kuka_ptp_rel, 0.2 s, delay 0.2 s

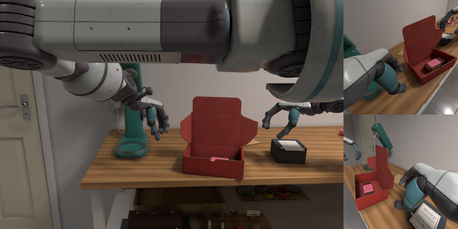R joints 73 54 -89 127 26 -32 76, 533 17 165, 3 51 -86, 85 44 30, 54, tips 21 21 153, 30 95 154, 6 95 154. L joints 72 96 -85 113 117 -30 -23, 494 473 172, -1 -30 -96, -92 37 -11, 42, tips 21 -27 154, 30 -89 154, 6 -89 155. Torso joints 562. Base. Camera -494 439 506, 97 -1 -26, -1 -100 -1

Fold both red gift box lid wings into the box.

R: PTP_REL {A1 -2.08, A2 -1.67, A3 -1.25, A4 2.83, A5 -6.07, A6 -6.20, A7 0.65}
R: GRIP(54.3)
L: PTP_REL {A1 -0.97, A2 -0.86, A3 0.35, A4 6.10, A5 -20.23, A6 -2.82, A7 18.31}
L: GRIP(42.4)
